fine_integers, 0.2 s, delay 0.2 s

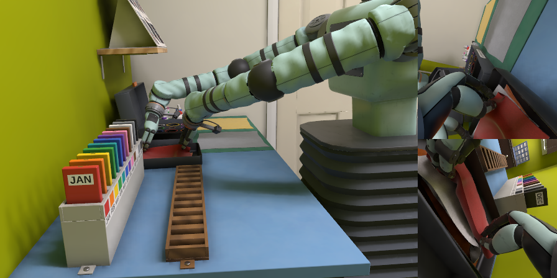R 652 -235 40, 41 0 -91, 1 100 0, 0, tips 14 41 102, 18 52 105, 4 48 104. L 523 -229 38, 40 -11 -91, 1 99 -12, 0, tips 14 -36 103, 19 -47 105, 3 -42 105. Base. Camera 489 883 345, -5 -97 -25, -100 6 -3
65234,-23502,4003,81,27214,-8,0,1404,4134,10159,1782,5220,10461,383,4812,10418,52284,-22878,3821,-221,27224,-1644,0,1414,-3623,10261,1910,-4697,10469,291,-4224,10465,0,0,0

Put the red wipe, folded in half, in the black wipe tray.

65269,-23618,3136,76,27208,-28,0,1481,5336,9557,1714,4150,10071,409,4548,10247,52251,-23076,3021,-228,27210,-1647,0,1522,-5036,9633,1723,-3535,9968,368,-3664,10160,-1,2,0
